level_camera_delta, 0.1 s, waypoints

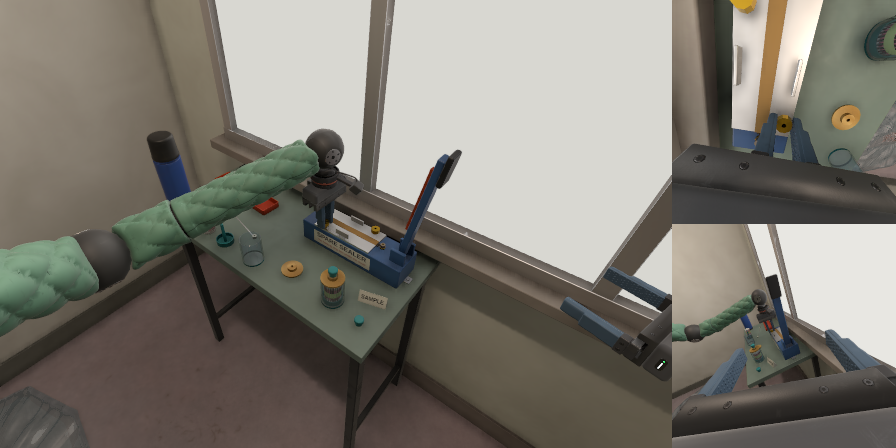R 383 416 342, -54 7 84, 84 5 54, 110. L -20 612 728, 0 100 -1, -65 0 -76, 20. Camera 1408, 1 65 76, 100 -1 0

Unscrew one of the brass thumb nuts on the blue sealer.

R500501501500500500500 L500498501500419500480
